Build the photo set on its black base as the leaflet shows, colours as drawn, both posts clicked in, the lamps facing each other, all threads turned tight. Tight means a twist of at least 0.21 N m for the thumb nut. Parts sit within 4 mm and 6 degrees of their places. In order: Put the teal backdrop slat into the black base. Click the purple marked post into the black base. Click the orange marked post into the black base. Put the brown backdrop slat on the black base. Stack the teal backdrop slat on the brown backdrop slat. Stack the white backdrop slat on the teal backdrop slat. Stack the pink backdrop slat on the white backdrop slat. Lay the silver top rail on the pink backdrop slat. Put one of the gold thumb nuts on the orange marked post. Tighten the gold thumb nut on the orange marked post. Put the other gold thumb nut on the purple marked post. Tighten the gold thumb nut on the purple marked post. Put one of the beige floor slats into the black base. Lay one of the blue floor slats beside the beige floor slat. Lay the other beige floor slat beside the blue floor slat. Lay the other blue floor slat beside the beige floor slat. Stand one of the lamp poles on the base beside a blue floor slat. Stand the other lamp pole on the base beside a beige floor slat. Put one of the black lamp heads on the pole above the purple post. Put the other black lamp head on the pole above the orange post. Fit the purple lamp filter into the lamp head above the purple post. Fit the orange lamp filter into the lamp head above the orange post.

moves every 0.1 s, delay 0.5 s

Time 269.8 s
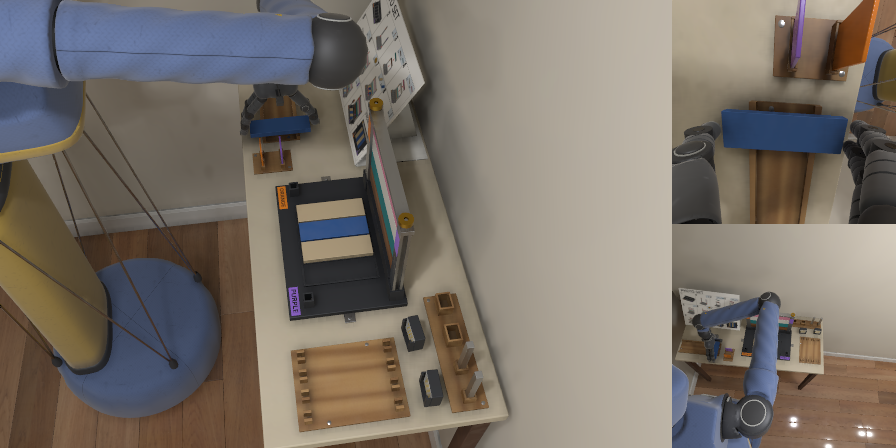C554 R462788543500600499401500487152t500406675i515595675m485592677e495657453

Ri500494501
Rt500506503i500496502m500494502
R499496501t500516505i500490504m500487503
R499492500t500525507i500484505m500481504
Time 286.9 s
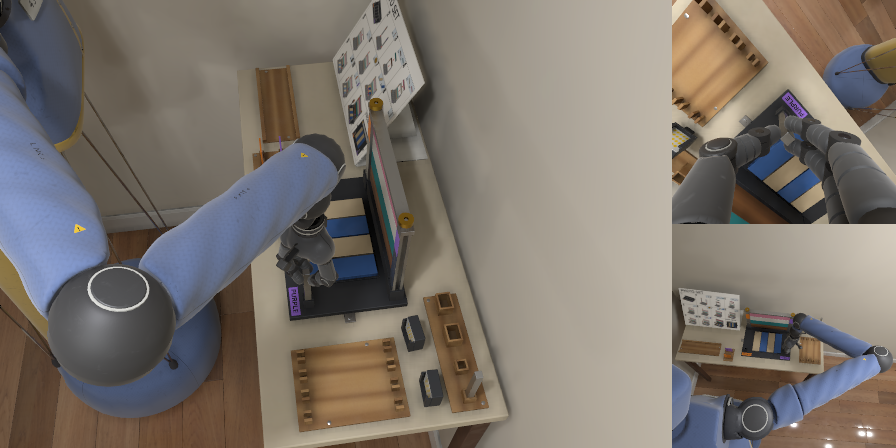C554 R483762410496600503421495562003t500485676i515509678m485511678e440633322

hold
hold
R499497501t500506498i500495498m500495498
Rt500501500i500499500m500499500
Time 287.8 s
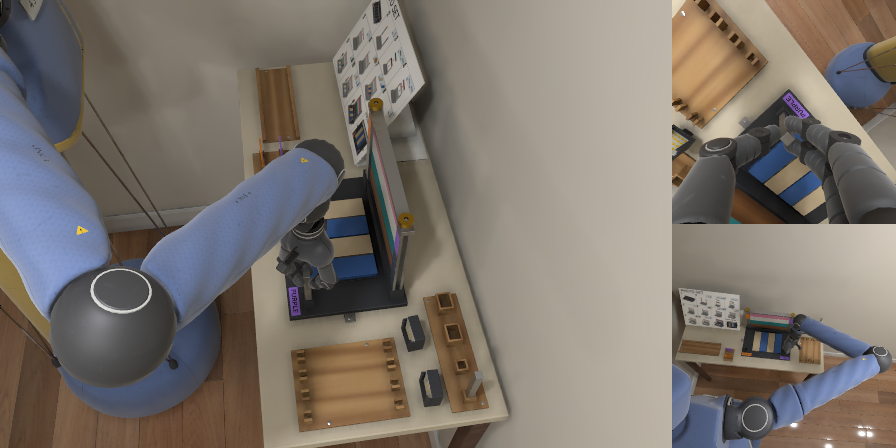C554 R484764410497600503422496562003t500484676i515510678m485511678e440634322

R500477500t500490500e494491497
R505469496t500494500
R512466491i500504500
R527468482
R540474473
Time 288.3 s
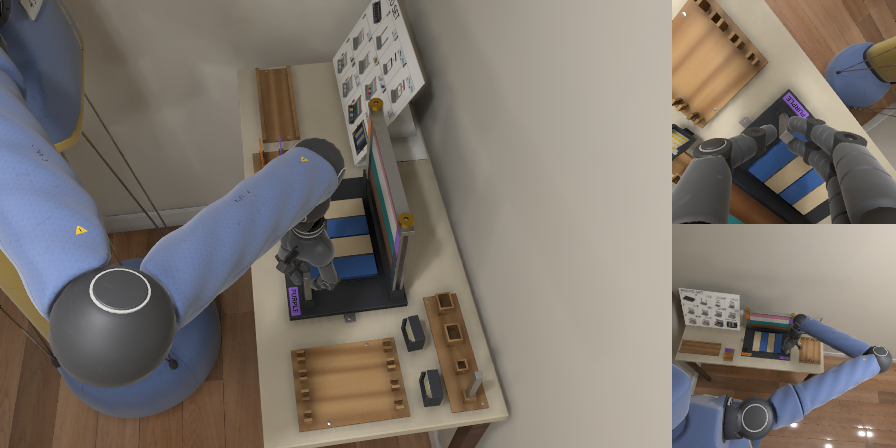C554 R484763410497600503422496562018t500477676i515517678m485518678e440634322

R548480469e502491502
R551485467499499500500
R552489467499499500500
R551492466
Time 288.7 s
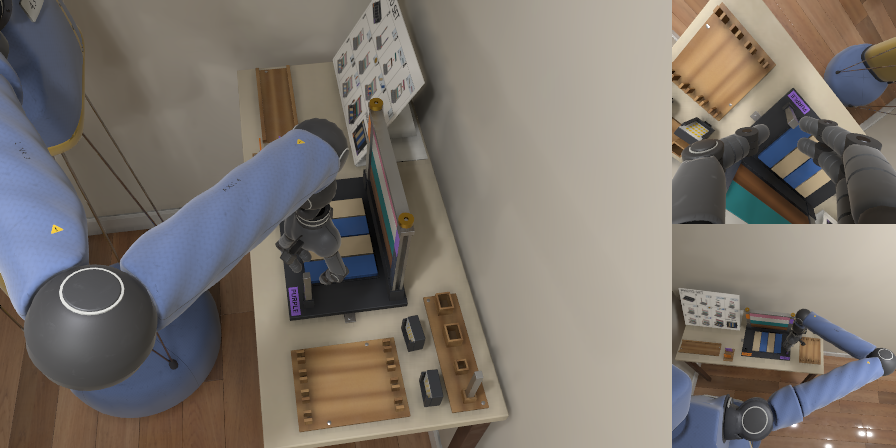C554 R488750407497600503422496562038t500469676i515529678m485530678e436630320

R552495466
R552498466499499499500e521497516
R552501466e524496520
R552503467e526499522
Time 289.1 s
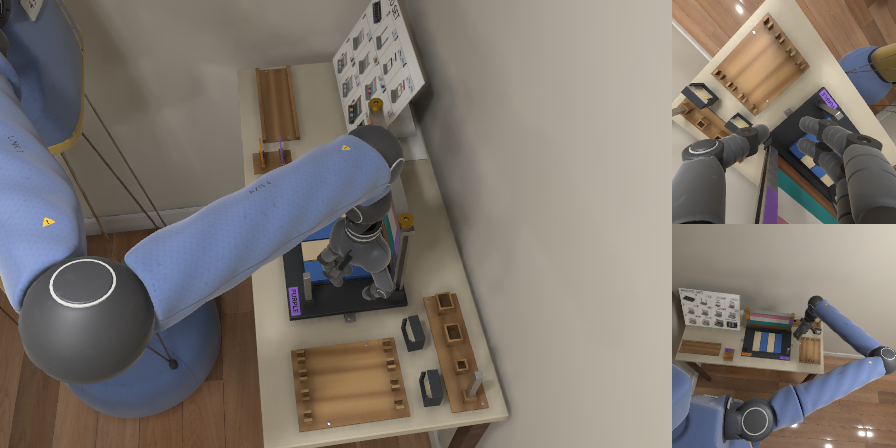C554 R509743393496600503421495562038t500469676i515530678m485530678e437626320

R553507467e530505526
R551512468499499498500e533505531
R544522471e533513533
R537525476
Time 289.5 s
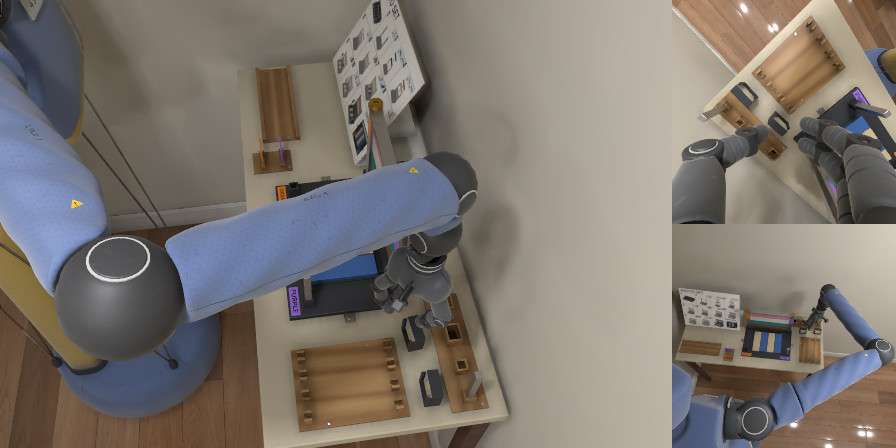C554 R532742378495600504421494561038t500469676i515530678m485530678e444625326

R524525484
R510522493
R501512498
R498503501
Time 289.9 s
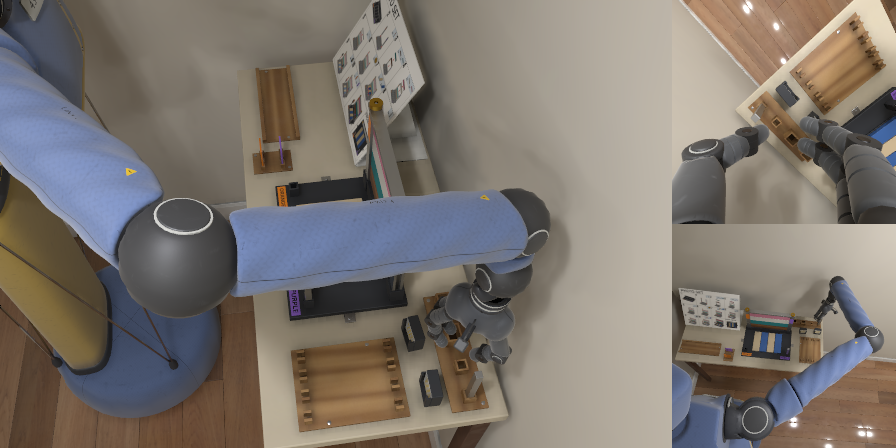C554 R555747363495600504420493560038t500469676i515530678m485530678e456625337

hold
hold
R499504502499500500500t500504500i500496500m500496500
R498510502i500495500
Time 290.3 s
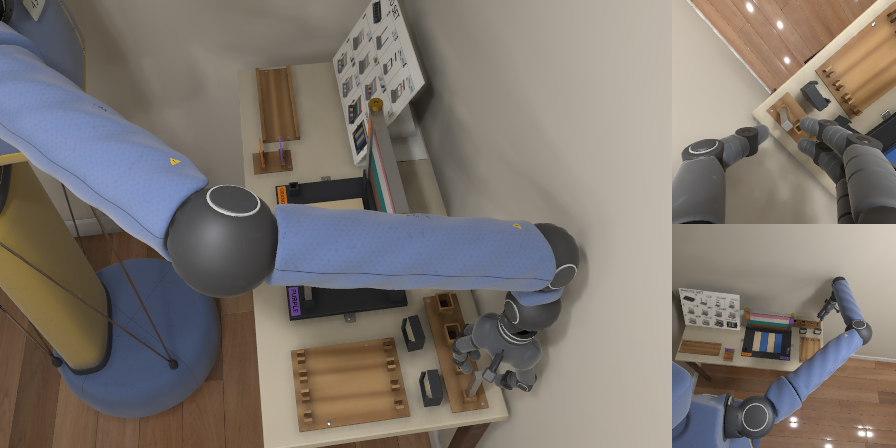C554 R564757357495600504420494560038t500469676i515530678m485530678e465631346

R497514502499499500500t500504500m500496500
R497515501t500504500i500495500m500496500
R497512501500500499500t500504500i500495500m500496500
R498507501t500504500i500495500m500496500
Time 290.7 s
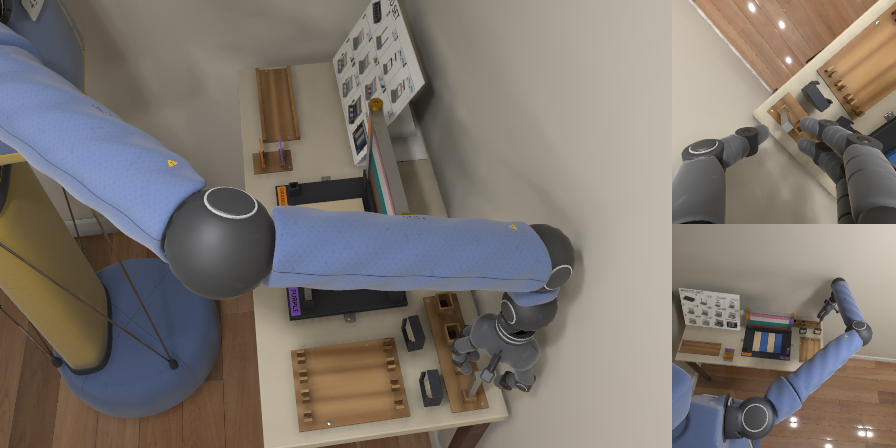C554 R564758357496600503420495560038t500469676i515530678m485530678e465631346

R497503501t500504500i500495500m500496500
Rt500504500i500495500m500496500
Rt500504500i500495500m500496500
Rt500504500i500495500m500496500
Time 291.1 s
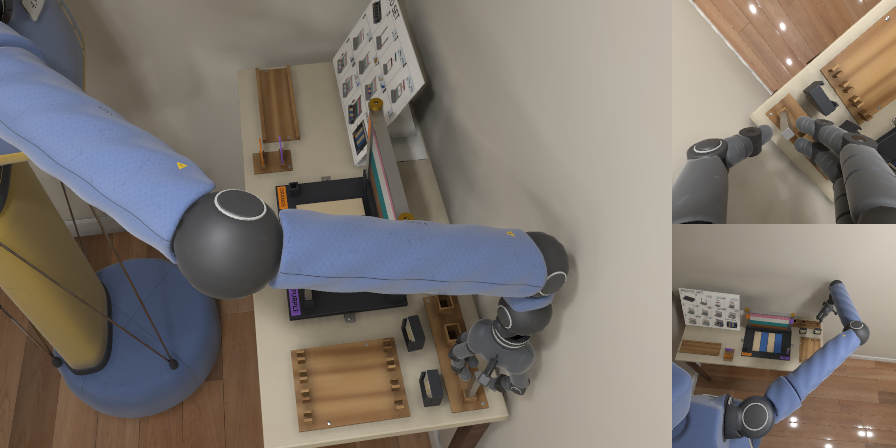C554 R564765358496600502420496559027t500474676i515524678m485525678e466635347

Rt500504500i500495500m500496500
Rt500504500i500495500m500496500
Rt500504500i500495500m500496500
Rt500499500i500499500m500495500
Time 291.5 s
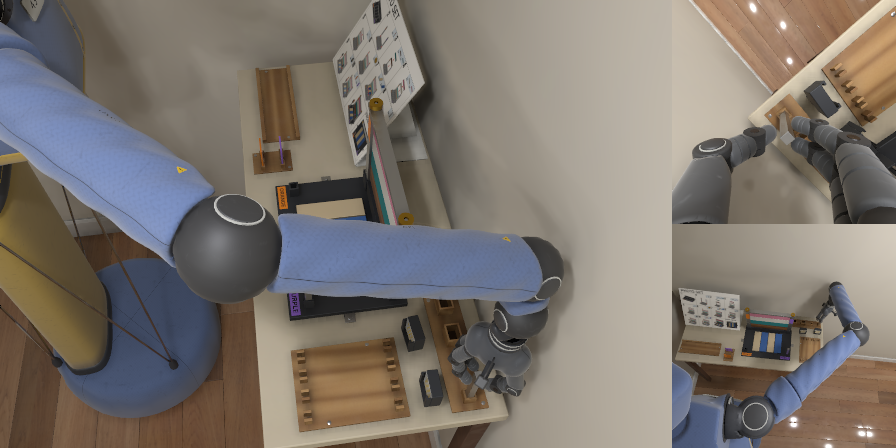C554 R563766358497600502420496560017t500479676i515518678m485520678e465636347

R499495501
R499491501m500495500
R498482501m500495500
R496474501500499500500m500495500
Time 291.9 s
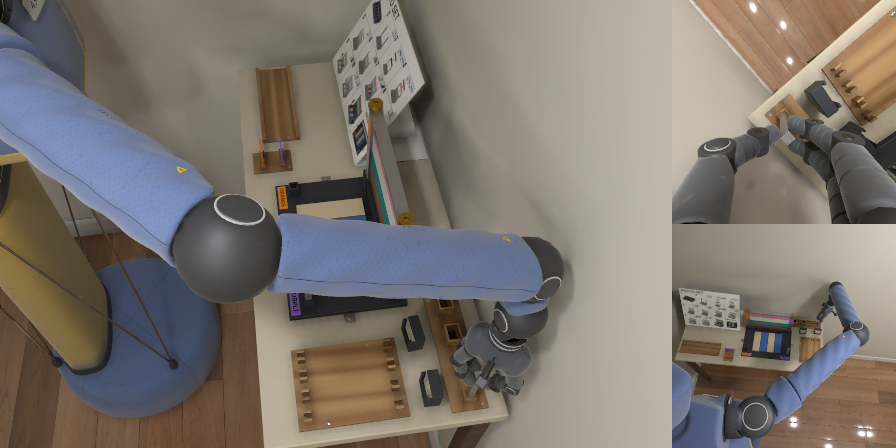C554 R563766358497600502420496560008t500484676i515513678m485516678e465636347

R490465506500496500500t500503499i500496499m500499499
R481460513500493500500t500509497i500492497m500496497e489480488
R468462522500490500500t500503500i500497500m500499500e482479482
R457466530500488500500t500503501i500497501m500499501
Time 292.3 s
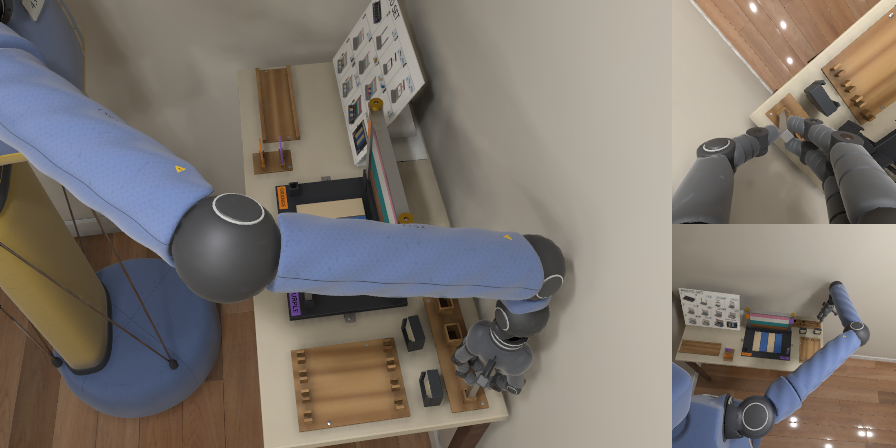C554 R564764358497600502420496560007t500482677i515513678m485511678e465635346

R451473534500486501500t500501502
R450478537500485501500t500503501
R451485540500485501500t500505500
R451488541500484501500t500504498i500496498m500496499e488497490
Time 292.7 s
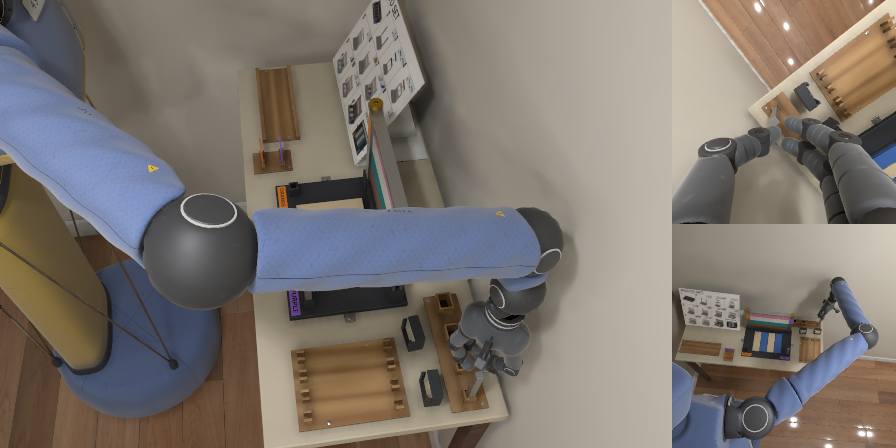C554 R558750361498600502416497553000t500487675i515508677m485507676e460628341

R452490543500483501500t500509496i500492497m500492497e492495494
R452491545500482502500t500510495i500491496m500491496e496495497
R454494546500482502500t500509496e502499502
R456495548500482501500t500502499i500499499m500499499e505499504
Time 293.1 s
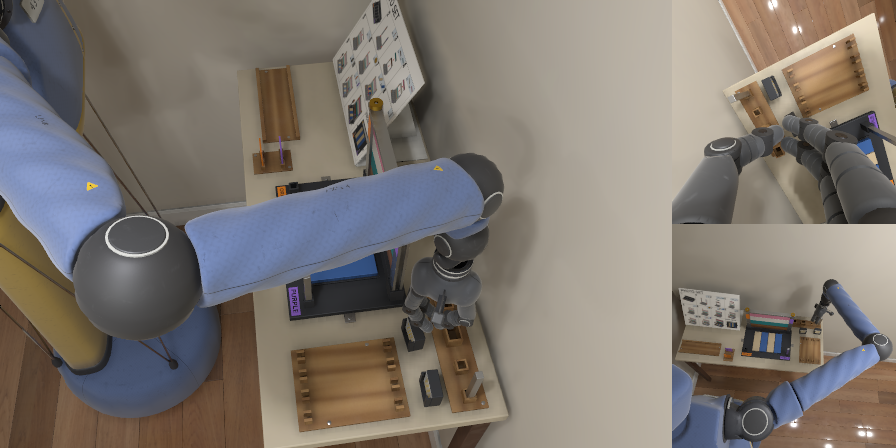C554 R538739376499600500406499535000t500489677i515507678m485507678e448622330

R458497549500482501500t500499500i500501500m500501500e509498507
R460498551500481502500e515496512
R462499553500481502500e522496520
R464500555500481501500t500501500i500499500m500499500e525495524
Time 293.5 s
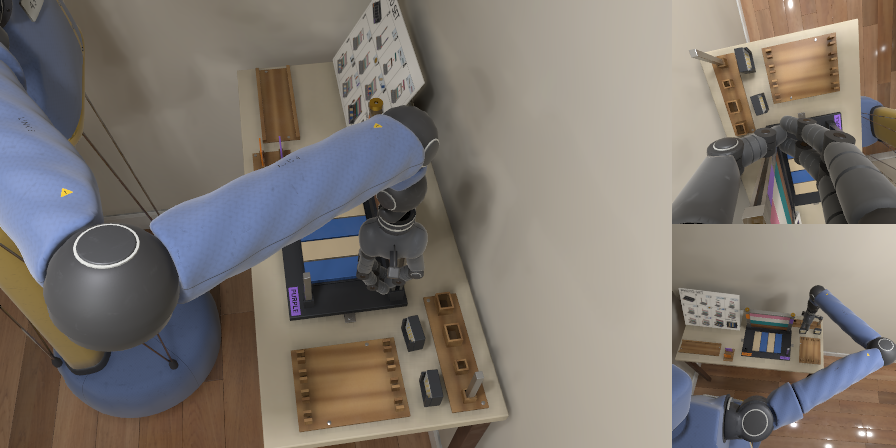C554 R518736394499600499400499509000t500493675i515504677m485504677e443620326

R466501556500482501500
R468502557500482502500
R471503558500482502500e535498539
R473506560500483501500e537498545
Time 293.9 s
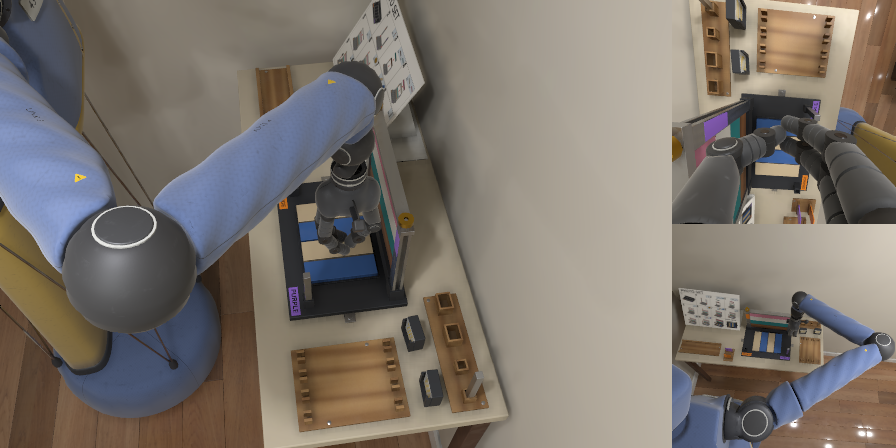C554 R500735415499600497402498482000t500491676i515505678m485505677e447618329

R476507561501484501500e536500550
R477509562501484501500e535503553
R481511560501485501500e532507555
R483514559501486501500e529511555
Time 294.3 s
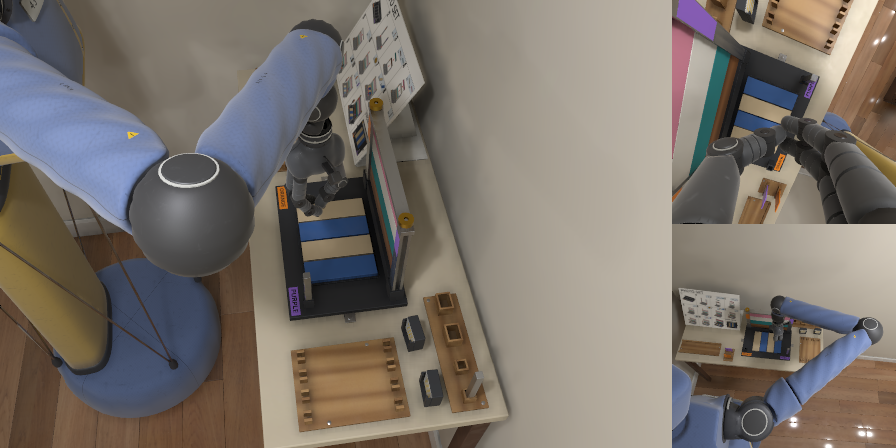C554 R488735436499600496409498459000t500491676i515505678m485505678e460616343

R486520555501487501500e525516553
R489524548501489501500e520520547
R493524532501493500500e513519530
R495522517502495500500e506516513
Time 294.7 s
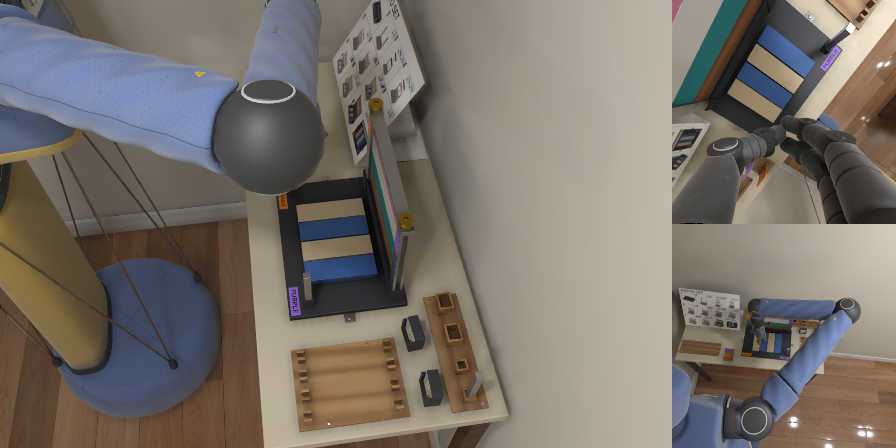C554 R477739465499600496424496435000t500491676i515505678m485505678e478614367

R498513506e501510500
Re499505495
hold
hold
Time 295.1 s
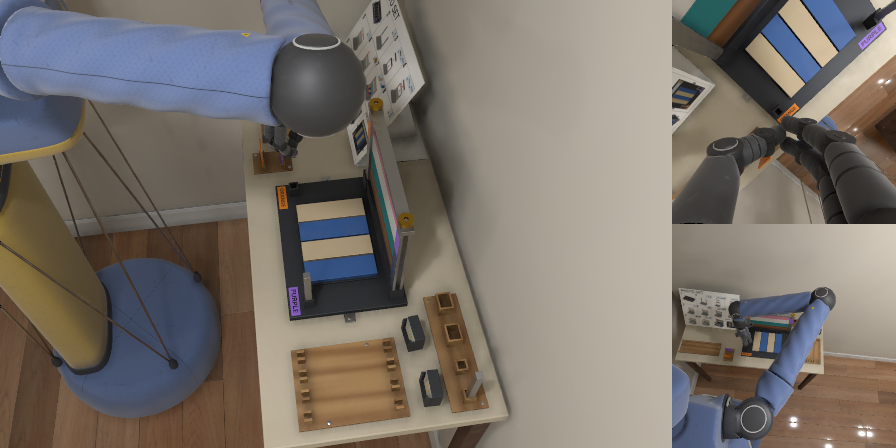C554 R473749487498600496437495423000t500491676i515505678m485505678e490620393

hold
hold
hold
hold
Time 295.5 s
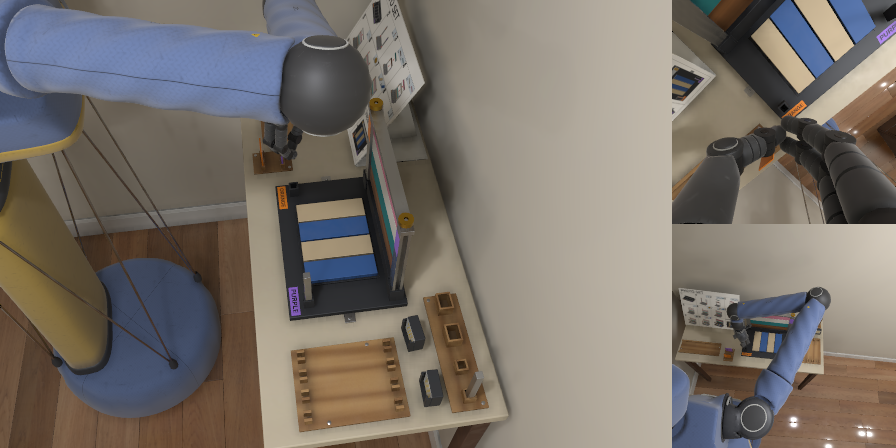C554 R472754490498600497439496421000t500491676i515505678m485505678e492624397

hold
hold
hold
hold
hold
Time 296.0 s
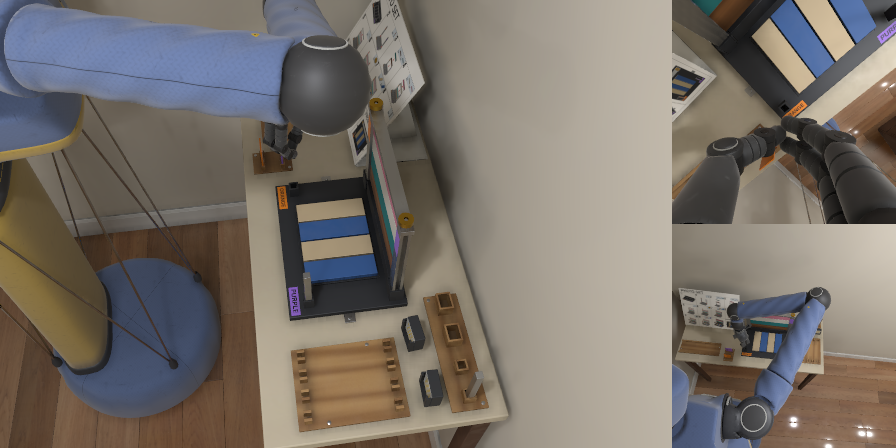C554 R472754490498600497439497421000t500491676i515505678m485505678e492624397

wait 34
R500488496500502500500t500499500i500500499m500501500
R502476489500504500500t500493501i500508501m500508501
R505470475500507499500t500483501i500518501m500518501
R510469460499510500500t500479501i500523501m500523501
R514473451500511500500t500484500i500518500m500518500e473483441
R517477446500513500500e468486438
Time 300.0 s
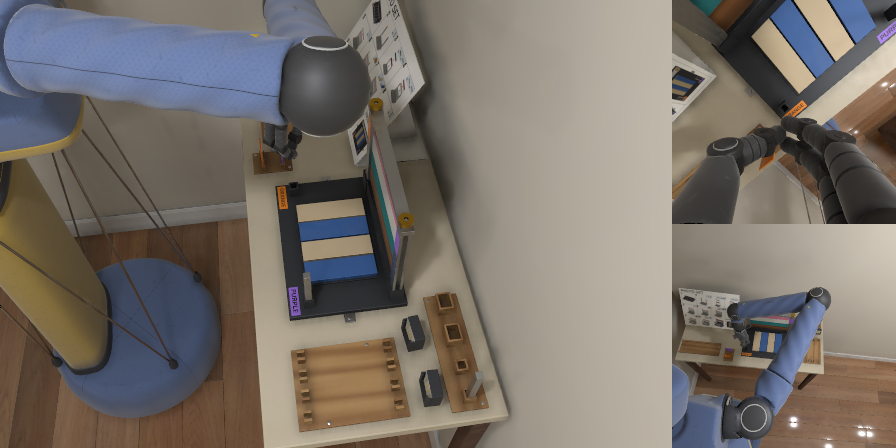C554 R472754489498600497439496421000t500491676i515505678m485505678e492624397

R518480445499514500500e467492442
R519482446499515500500e465496444
R522485446499516500500e464499448
R523487447499516500500e465502454
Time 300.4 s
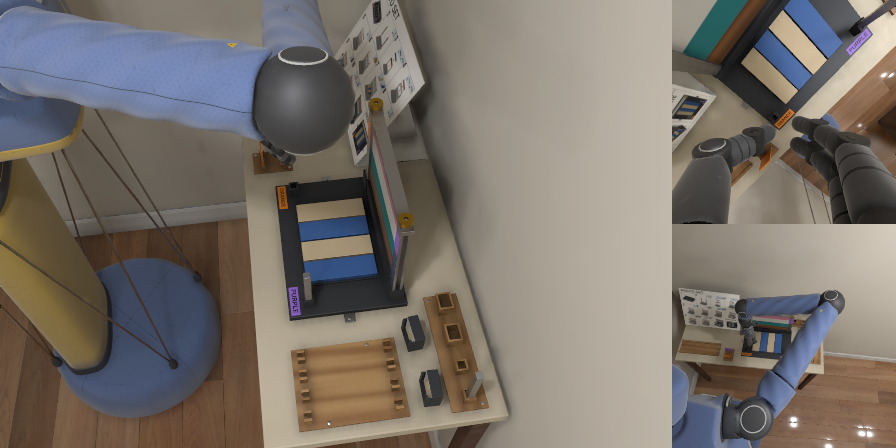C554 R475743479498600497431497427020t500477677i515519679m485519679e486617383

R525488446499516500500e465502458
R526490447499517500500e466503461
R528492448499517500500e470506468
R531493449499517500500e474508473
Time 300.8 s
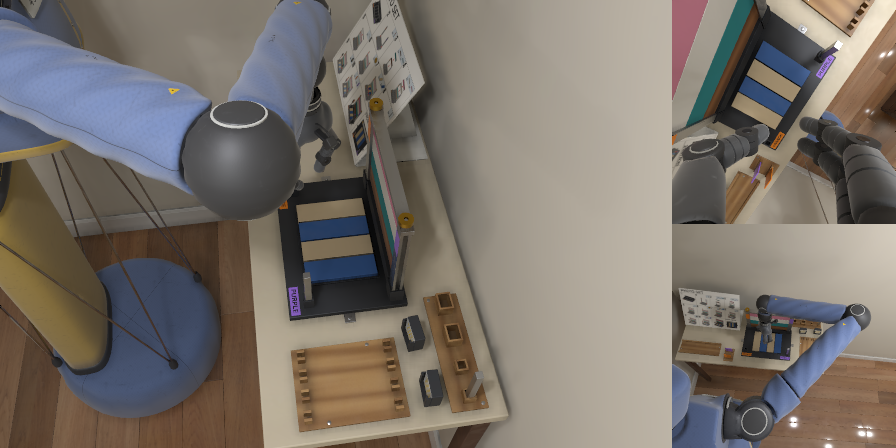C554 R484733452498600499416498446038t500469677i515529678m485530678e471612357

R532496451499518500500e478506478
R534497452499518499500e483504485
R535499453499517499500
R537501454499517499500
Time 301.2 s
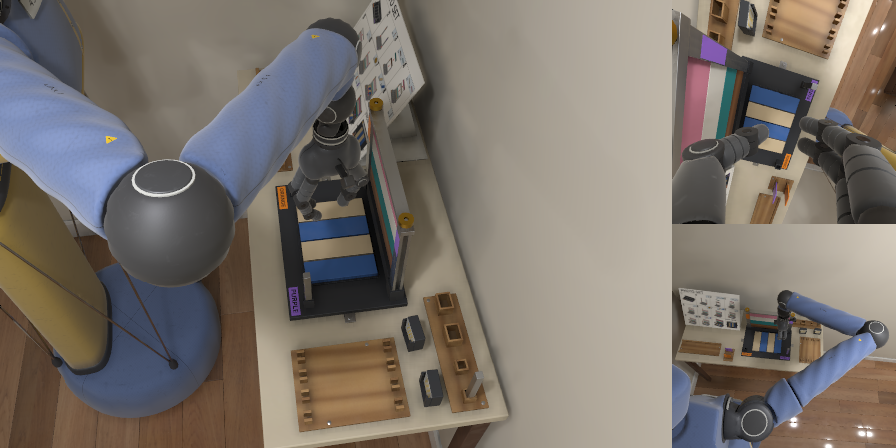C554 R496729428497600499405497468038t500469677i515529678m485530678e456613338

R538504456499517500500
R541506457499517500500e505504503
R542509460498517499500e509502507
R542512461498516499500e514505511
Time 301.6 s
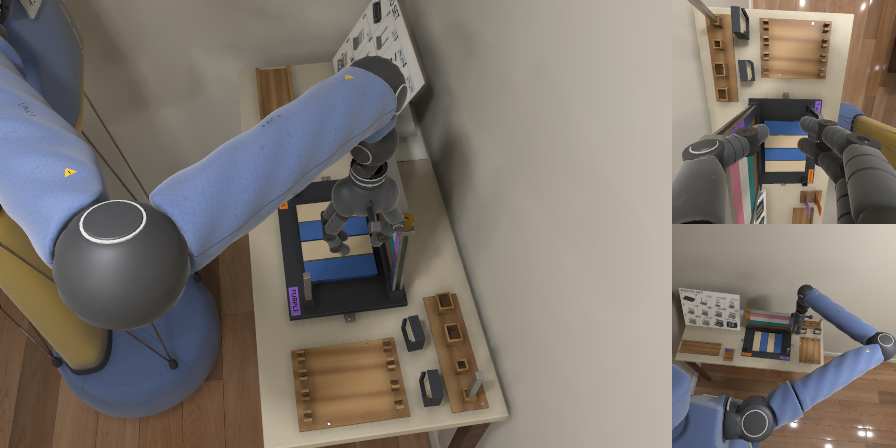C554 R508728409496600500400496491038t500469677i515529678m485530678e446615329

R544515462499515499500e517507514
R544518465499515499500
R544522467498514499500
R543525470499513498500
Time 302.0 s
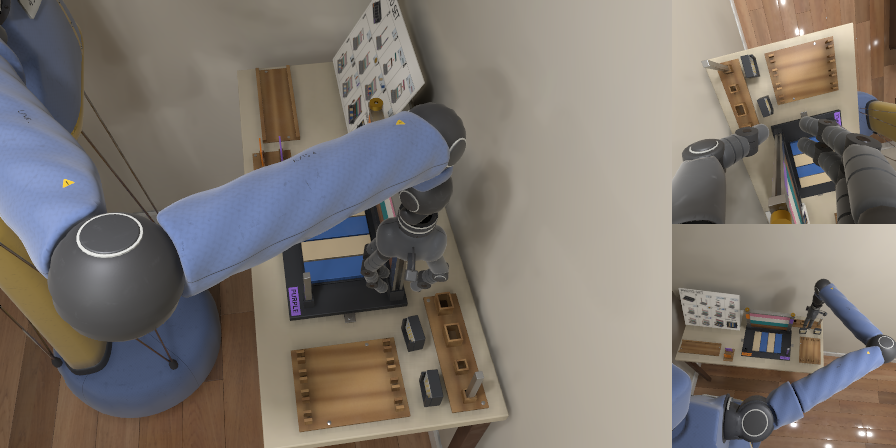C554 R528731386495600502402495520038t500469677i515529678m485530678e445618327

R539531474499512498500
R532533479499510499500
R521529488499507499500
R510523496498504498500
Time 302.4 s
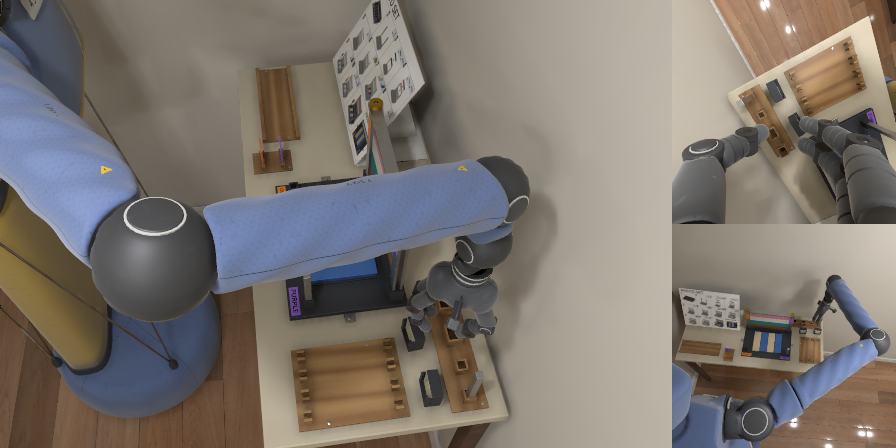C554 R547739369494600502410494543038t500469677i515529678m485530678e452620333

R503512501
hold
R498498502500500499500
hold
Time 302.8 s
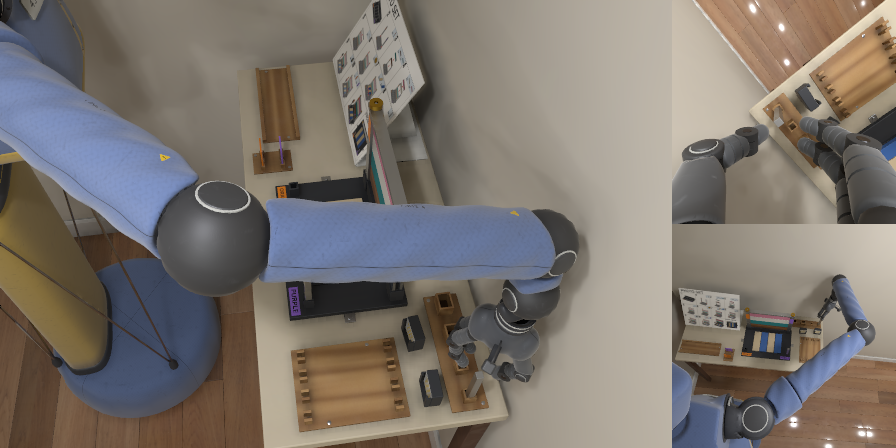C554 R563753357494600503418493557038t500469677i515529678m485530678e463627344

R499500502t500504500i500495500m500495500
R498504502t500505500
R496509502500500499500t500505500i500495500m500495500
R496513502t500505500i500494500m500495500
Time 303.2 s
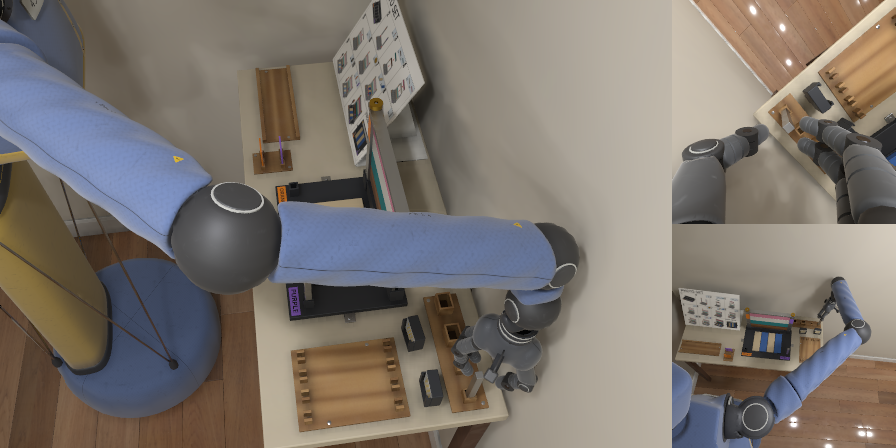C554 R564757357495600502420495559038t500469677i515530678m485530678e466631347

R496514502t500505500i500495500m500495500e506509507
R498512503t500505500i500495500m500495500
R498508502t500505500i500494500m500495500
R498503501t500505500i500494500m500495500
